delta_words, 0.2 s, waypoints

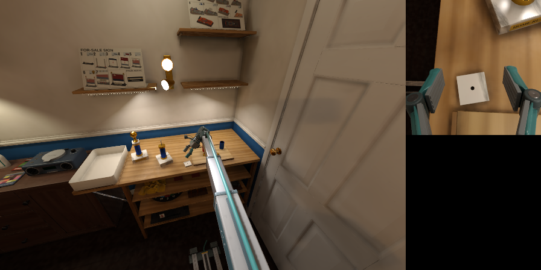R -136 672 858, -63 75 -22, -31 3 95, 70. Camera 783, 0 50 86, 100 0 0

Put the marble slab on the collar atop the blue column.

R right 15 down 24 near 2 tipaway 1 ccw 7 tipleft 3
